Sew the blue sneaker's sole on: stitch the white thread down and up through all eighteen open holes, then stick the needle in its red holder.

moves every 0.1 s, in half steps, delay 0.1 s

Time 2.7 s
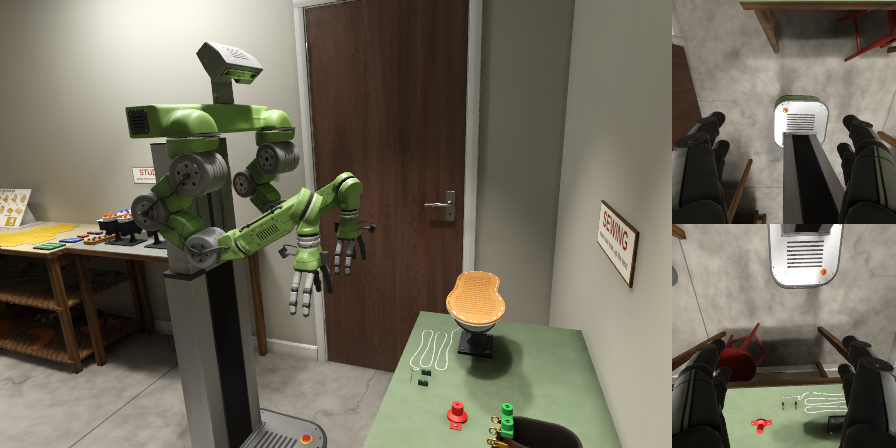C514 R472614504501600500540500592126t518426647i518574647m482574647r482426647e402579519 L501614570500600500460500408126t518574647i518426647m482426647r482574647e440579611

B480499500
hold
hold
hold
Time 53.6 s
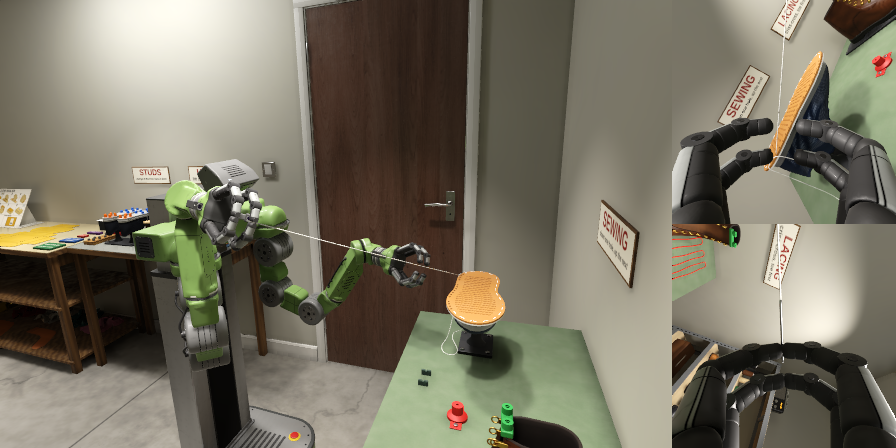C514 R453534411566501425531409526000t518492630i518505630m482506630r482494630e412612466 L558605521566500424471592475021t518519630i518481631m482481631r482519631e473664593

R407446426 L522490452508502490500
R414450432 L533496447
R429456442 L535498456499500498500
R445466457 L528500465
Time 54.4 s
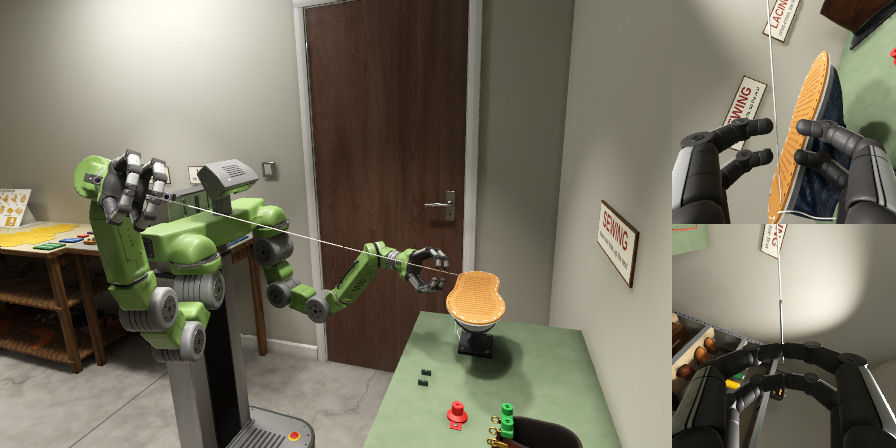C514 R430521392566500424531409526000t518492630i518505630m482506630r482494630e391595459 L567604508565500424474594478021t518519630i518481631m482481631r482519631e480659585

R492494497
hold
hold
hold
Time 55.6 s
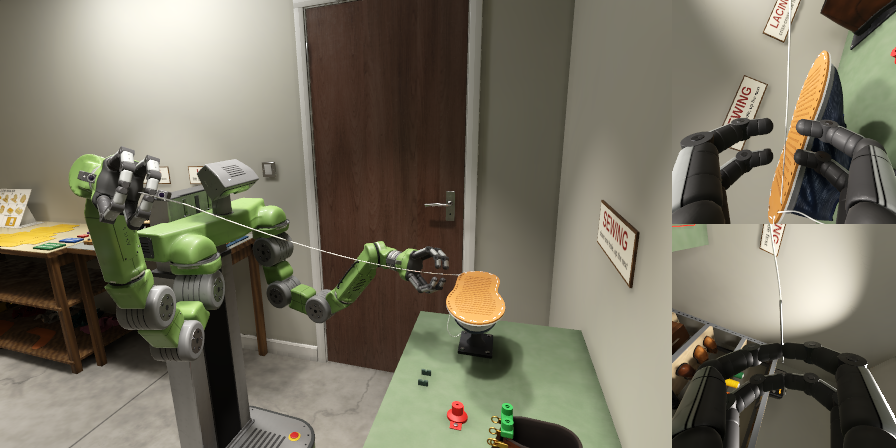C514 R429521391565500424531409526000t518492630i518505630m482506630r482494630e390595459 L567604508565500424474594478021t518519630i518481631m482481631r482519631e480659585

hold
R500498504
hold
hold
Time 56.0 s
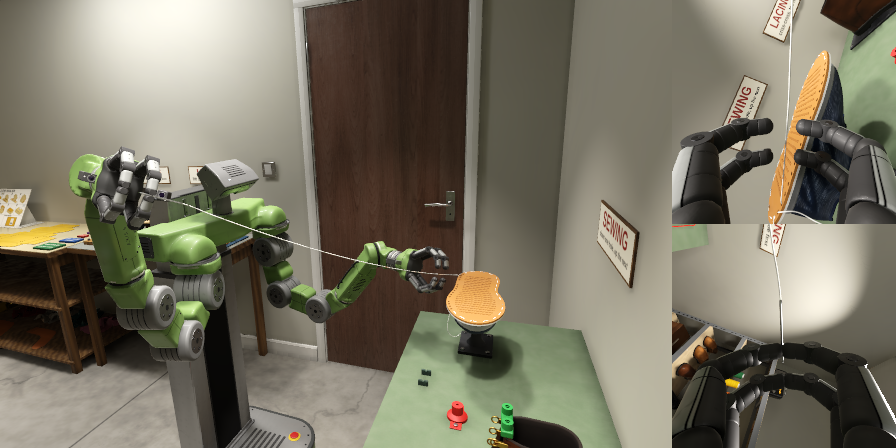C514 R430521391565500424531409526000t518492630i518505630m482506630r482494630e390595459 L567604508565500424474594478021t518519630i518481631m482481631r482519631e480659585

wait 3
Lt500496500i500503500m500503500r500497500
Lt500494500i500505500m500505500r500495500
Li500505500m500505500r500495500
Lt500497500i500505500m500505500r500495500
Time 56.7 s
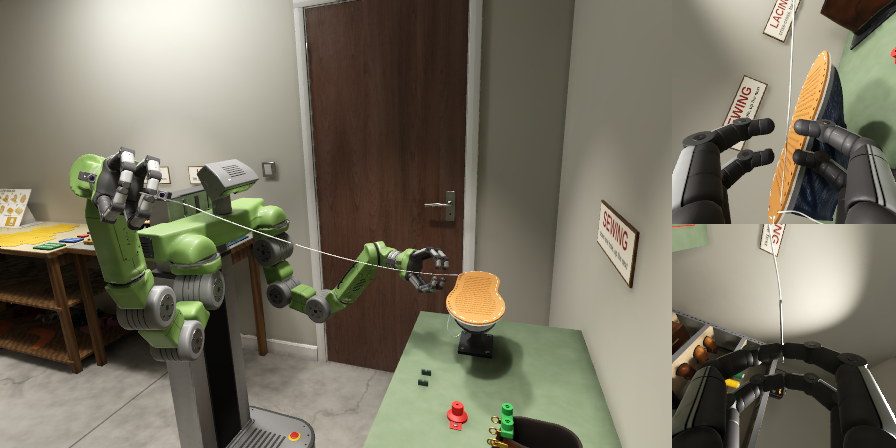C514 R430521391565500424531409526000t518492630i518505630m482506630r482494630e390595459 L567604508565500424474594478014t518514630i518485631m482484631r482516631e480659585

Lt500498500i500505500m500505500r500495500
Lt500497500i500505500m500505500r500495500
Lt500497500i500505500m500505500r500495500
Lt500496500i500505500m500505500r500495500
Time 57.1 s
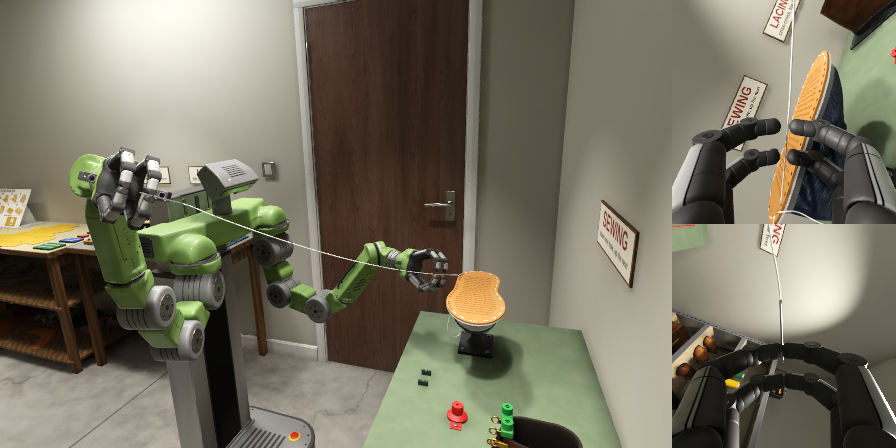C514 R430521391565500424531409526000t518492630i518505630m482506630r482494630e390595459 L567604508565500424474594478005t518511631i518490631m482490631r482510631e480659585

Lt500496500i500505500m500505500r500495500
Lt500496500i500505500m500505500r500495500
Lt500496500i500506499m500506499r500494499
Lt500495500m500506499r500494499
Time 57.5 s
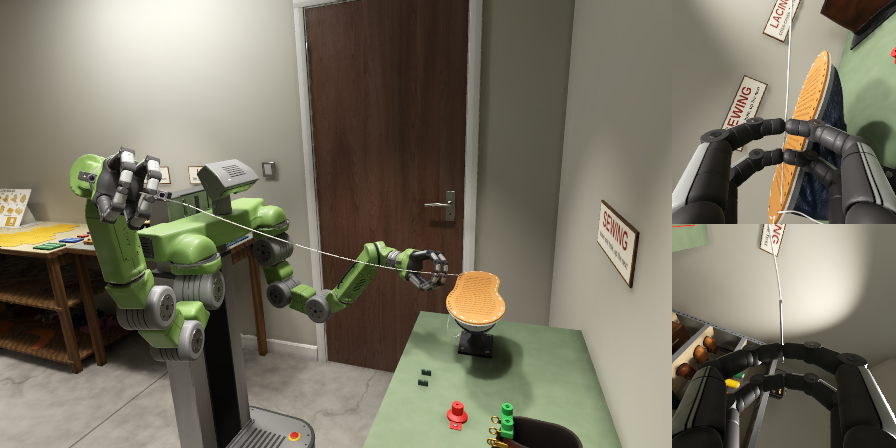C514 R430521391565500424531409526000t518492630i518505630m482506630r482494630e390595459 L567604508565500424474594478000t518506632i518495632m482494633r482506633e480659585

Lt500495499m500502498r500498498
Lt500494499
Lt500497497i500506496m500506496r500494496
Lt500496496i500509494m500510495r500490495
R501500506
R510506517503498497500
R524514533508496490500 L499494507495500504500
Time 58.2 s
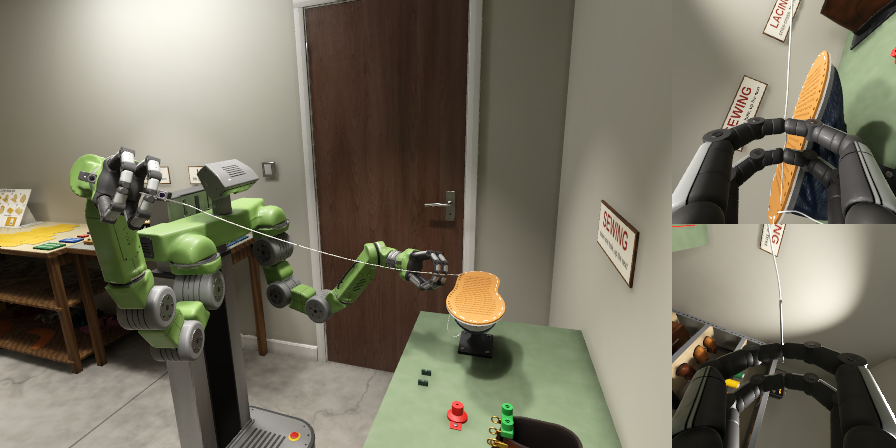C514 R430521392565500424530408526000t518492630i518505630m482506630r482494630e391596459 L567604508565500424474594478000t518506632i518495632m482494632r482506632e480659585

R545530559514494483500 L501480517482500513500
R564542581520492477500 L502462528463502524500
R574548594526490475500 L501440541442504537500
R578552598528488474500 L503422554428508549500
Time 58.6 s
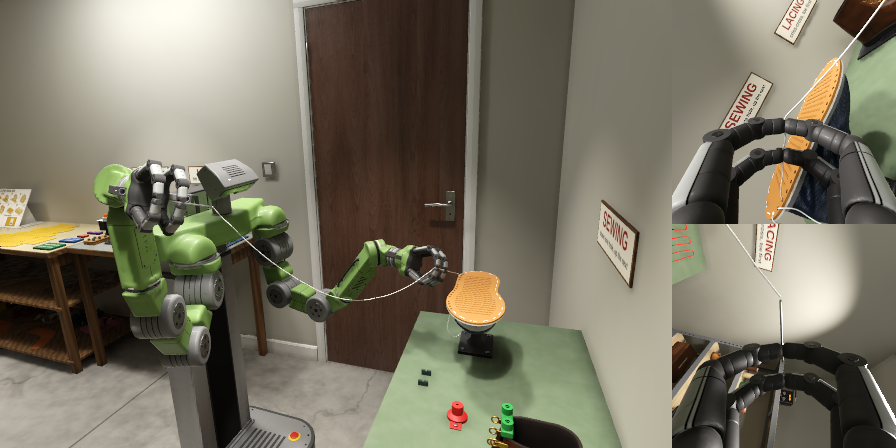C514 R441529405569499427516403516000t518492630i518505630m482506630r482494630e399606465 L567598512565494424462584461000t518506632i518495632m482494633r482506633e481657587

R579554600528488474500 L503414560422512551500
R578554598529488476500 L505412564423514548500
R580554598530488475500 L507412574431512542500
R580554598530488475500 L512412583443508533500
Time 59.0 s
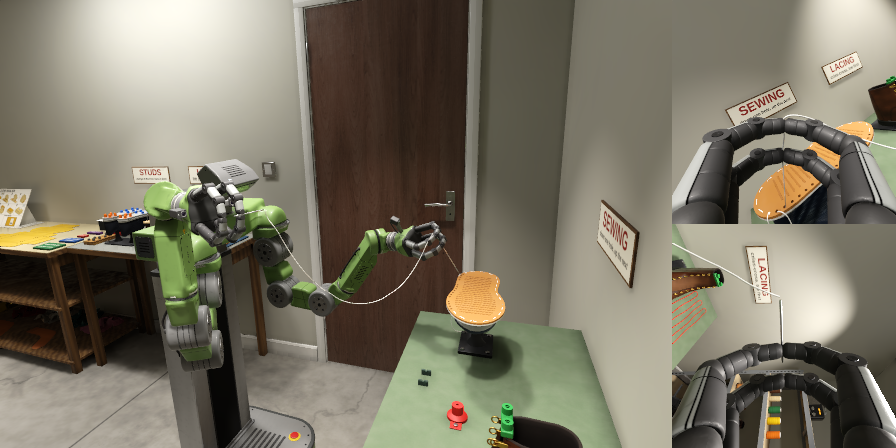C514 R461542429575499434493400493000t518492630i518505630m482506630r482494630e412619474 L569577527564474428433526430000t518506632i518495632m482494633r482506633e483653592

R580554598531488477500 L514412588450504525500
R578554598531488477500 L513412591456502520500
R578554598531488477500 L509408586463500515500
R580552598532488479500 L501402579470500512500
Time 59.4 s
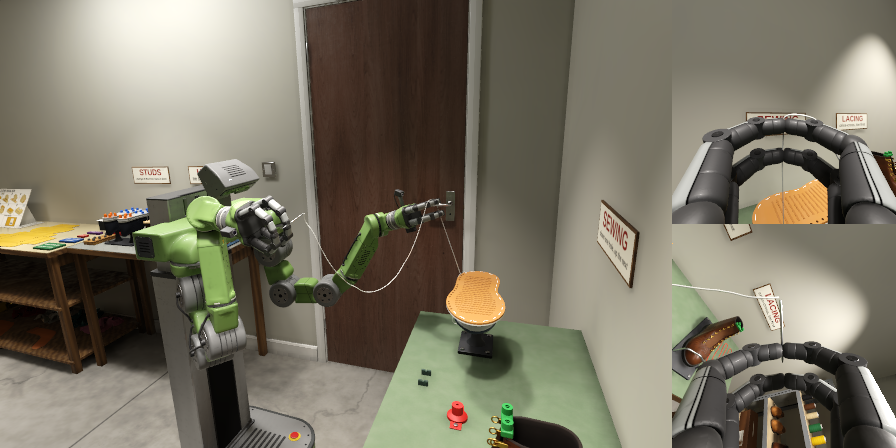C514 R476553447579499439478406473000t518492630i518505630m482506630r482494630e428632487 L572560544567463436430494429000t518506632i518495632m482494633r482506633e488645597

R580552598532488479500 L491396568483500506500
R580554598532488479500 L481392559493500503500
R580556598533488481500 L476388553
R580554598533488481500 L473388552
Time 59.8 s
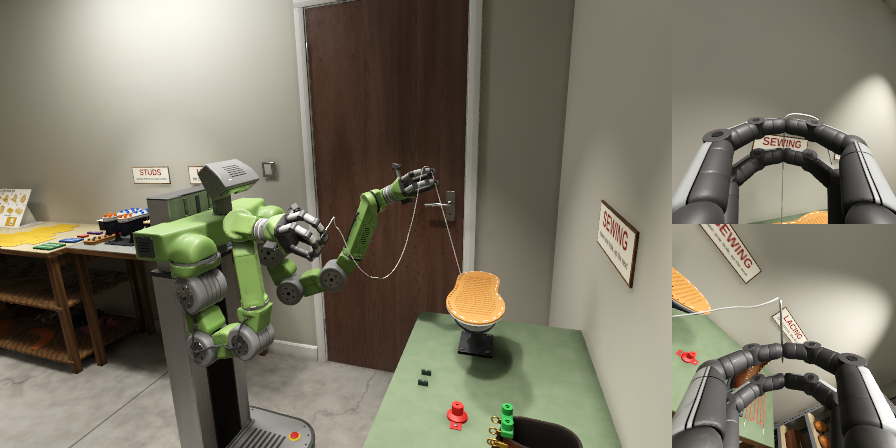C514 R494565468584499446467420450000t518492630i518505630m482506630r482494630e438643506 L570538558569459440430483431000t518506632i518495632m482494633r482506633e493629602

R580554598533488481500 L474390549
R578556598533488481500 L475396547
R577554597534488482500 L477406541
R578556594534488482500 L479418536
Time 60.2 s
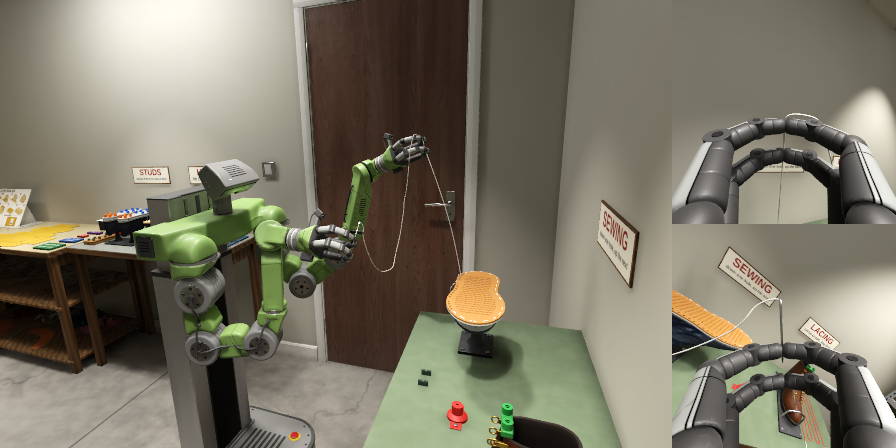C514 R511577490588500453462441429000t518492630i518505630m482506630r482494630e440653521 L565515568569459440430483431000t518506632i518495632m482494633r482506633e496610608

R578554594534490482500 L484430532
R578556594535490484500 L485434529
R579554596535488484500 L484436527
R578554594535488484500 L482436528
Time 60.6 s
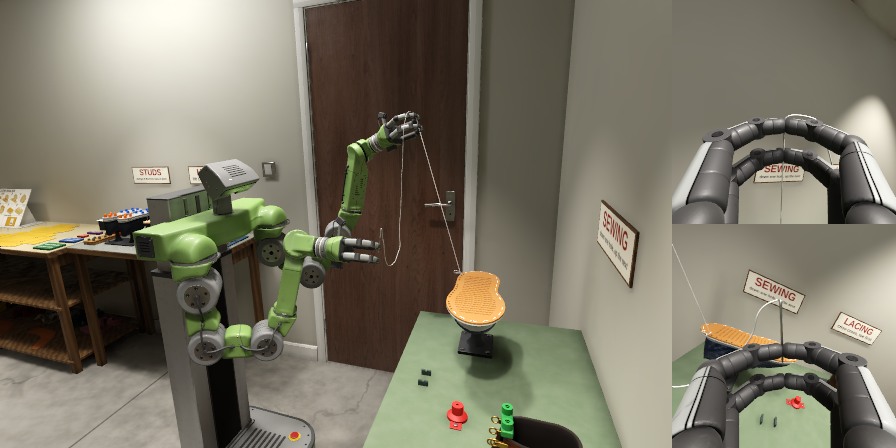C514 R531590513592500460462469413000t518492630i518505630m482506630r482494630e440659531 L562498576569460440430483431000t518506632i518495632m482494633r482506633e496597613

R576554593535488486500 L481436526
R570550586534488487500 L483438525
R557540571528490489500 L485440525
R538528549521494493500 L484442523
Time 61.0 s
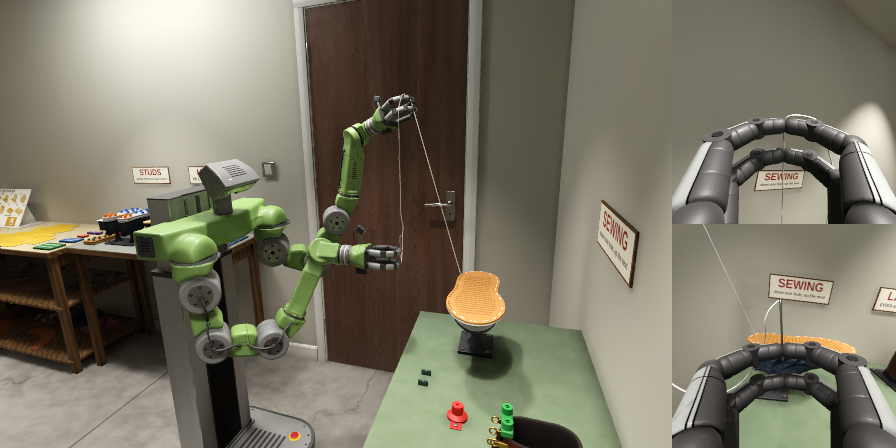C514 R547601532595500467467495406000t518492630i518505630m482506630r482494630e442661537 L559485582569460440430483431000t518506632i518495632m482494633r482506633e494584617

R518514525511496495500 L483448521
R504504509 L482454519
L481460515
Re535524510 L477466513
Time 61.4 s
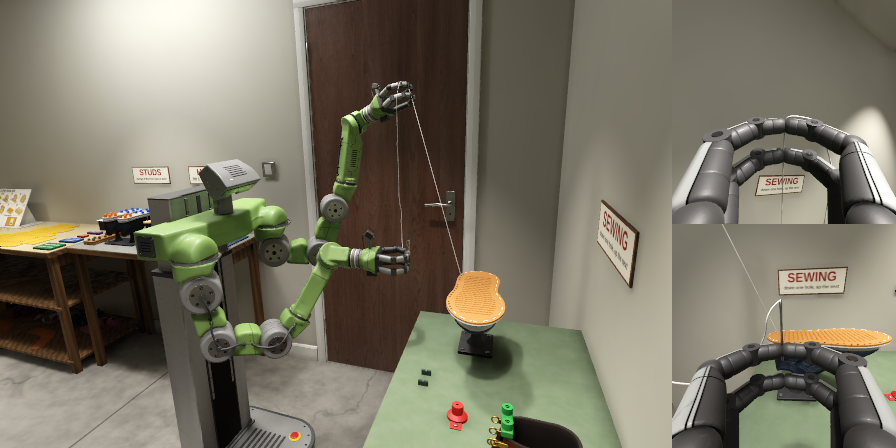C514 R550604535595500469469500405000t518492630i518505630m482506630r482494630e443662538 L559478585569461440430483431000t518506632i518495632m482495632r482506632e492575620

hold
hold
L478482506
hold
